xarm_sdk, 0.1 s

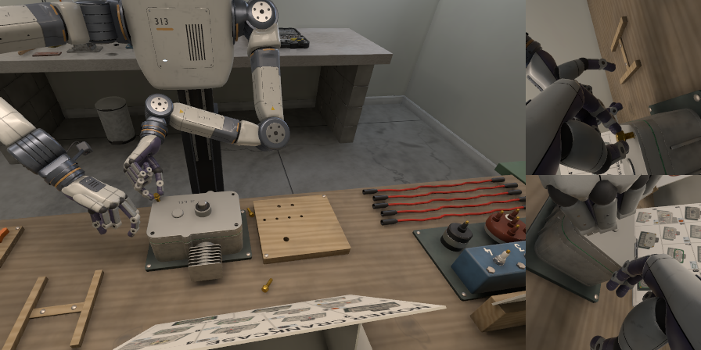R 533 -168 96, 29 4 -96, 22 97 10, 57, tips 15 10 124, 24 83 125, 7 83 126, -10 40 66, -22 39 60. L 452 -91 125, 68 40 -61, -50 87 2, 2, tips 16 -34 124, 16 -58 125, 7 -44 68, -10 -41 61, -22 -41 55. Base. Camera 991 80 604, -76 14 -63, 16 99 3
right.set_servo_cartesian([532.6, -167.8, 96.3, 173.9, 15.7, 165.5])
right.set_gripper_position(506)
right.move_thumb(15.2, 10.5, 124.0)
right.move_index(23.9, 82.6, 125.4)
right.move_middle(6.6, 82.5, 125.6)
right.move_ring(-10.2, 40.1, 65.9)
right.move_little(-21.7, 39.2, 59.9)
left.set_servo_cartesian([451.9, -90.5, 125.4, 178.5, 52.2, -151.2])
left.set_gripper_position(16)
left.move_thumb(15.8, -34.2, 124.3)
left.move_index(16.0, -58.0, 125.3)
left.move_middle(6.7, -44.1, 67.8)
left.move_ring(-9.8, -41.3, 60.6)
left.move_little(-21.6, -40.5, 54.8)
base.move(0.0, 0.0, 0.0)

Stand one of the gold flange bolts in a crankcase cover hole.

right.set_servo_cartesian([532.6, -167.8, 96.4, 173.9, 15.7, 165.5])
right.set_gripper_position(509)
right.move_thumb(15.3, 10.3, 123.9)
right.move_index(24.0, 82.8, 125.5)
right.move_middle(6.6, 83.1, 124.8)
right.move_ring(-10.3, 40.8, 65.0)
right.move_little(-21.6, 39.5, 59.3)
left.set_servo_cartesian([451.8, -90.4, 118.2, 178.6, 52.2, -151.2])
left.set_gripper_position(3)
left.move_thumb(15.8, -39.1, 123.1)
left.move_index(16.8, -52.7, 123.8)
left.move_little(-21.3, -40.5, 54.8)
base.move(0.0, 0.1, 0.0)
